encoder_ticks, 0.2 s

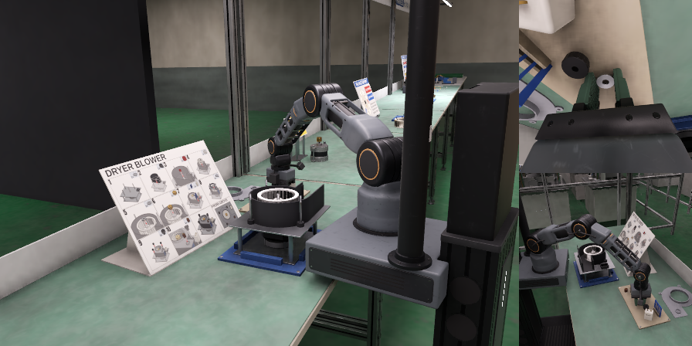R joints 29 60 69 0 50 66, 562 -275 24, 0 0 -100, -100 8 0, 26. Torso joints 529. Base. Camera -334 1054 550, 58 -77 -26, -81 -59 -3
2375,2731,2838,2045,2621,2800,26,529,0,0,2048

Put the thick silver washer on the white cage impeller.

2375,2692,2854,2046,2644,2799,0,529,0,0,2048
